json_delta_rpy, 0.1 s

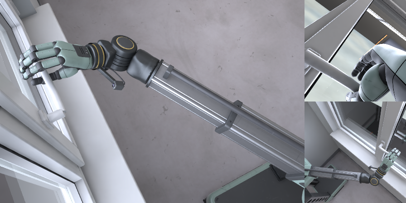R 697 -643 1433, 100 0 -9, 9 -1 100, 32, tips 14 26 124, 21 74 126, 4 74 125, -12 74 122. Camera 601 -257 2090, -16 -31 -94, -89 46 0

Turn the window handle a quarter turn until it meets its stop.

{"arm": {"position": {"x": -2.6, "y": -0.1, "z": -3.7}, "grip": 0.40, "thumb": {"thumb_x": -0.5, "thumb_y": -6.6, "thumb_z": 0.9}, "index": {"index_x": 0.0, "index_y": 3.2, "index_z": 0.0}, "middle": {"middle_x": 0.0, "middle_y": 3.1, "middle_z": 0.0}, "ring": {"ring_x": 0.0, "ring_y": 3.8, "ring_z": 0.0}}}
